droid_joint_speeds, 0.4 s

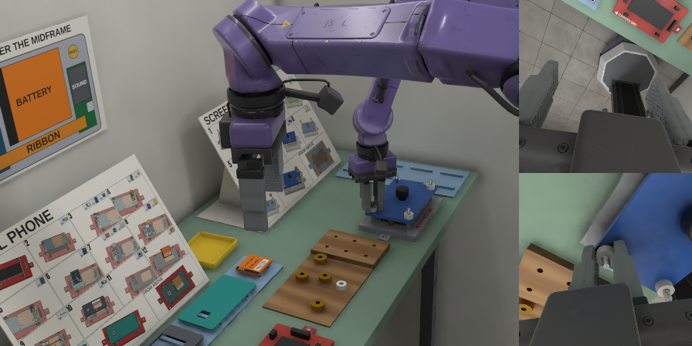R joints 133 21 -5 113 -25 -23 80, 426 -341 60, 0 0 -100, -90 -44 0, 19. L joints 152 36 33 89 -12 -102 57, 518 277 394, 0 0 -100, 0 -100 0, 94. Torso joints 795. Base. Camera 328 1031 803, 22 -88 -43, -97 -21 -7

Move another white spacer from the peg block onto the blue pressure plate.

[0.01, 0.00, 0.00, 0.00, 0.00, 0.00, 0.00, 0.68, 0.00, 0.00, 0.00, 0.00, 0.00, 0.00, 0.00, 0.00, 0.000, 0.000, 0.000, 0.000]
